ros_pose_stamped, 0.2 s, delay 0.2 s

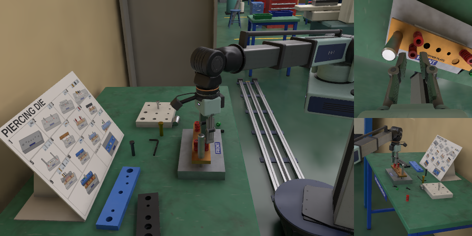R 410 665 115, 0 0 -100, 68 -74 0, 25. Base. Camera 175 1352 556, 39 -80 -46, -91 -42 -4
pose: {position: {x: 0.4100, y: 0.6647, z: 0.1145}, orientation: {x: -0.932, y: -0.364, z: 0.001, w: 0.000}}
gripper: {position: 0.0247}
base: {forward: 0.0000, left: 0.0000, turn_left: 0.000}

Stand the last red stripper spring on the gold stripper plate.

pose: {position: {x: 0.4172, y: 0.6392, z: 0.2014}, orientation: {x: -0.940, y: -0.340, z: 0.001, w: 0.000}}
